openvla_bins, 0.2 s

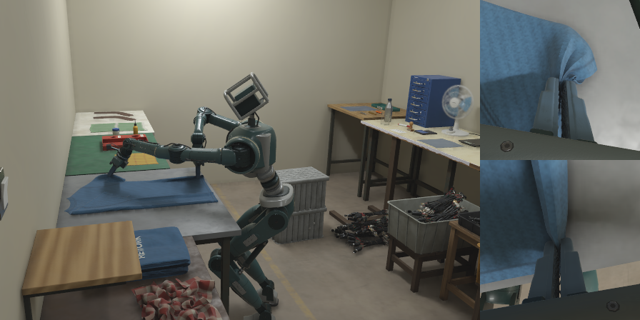R -228 87 2479, -2 95 30, -28 -29 92, 4. L -689 73 2437, -59 74 32, 18 -27 95, 6. Base. Camera 1639, 2 -96 -29

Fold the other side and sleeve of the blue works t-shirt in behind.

130 121 121 129 128 129 5 132 115 114 130 115 123 4 128 128 128
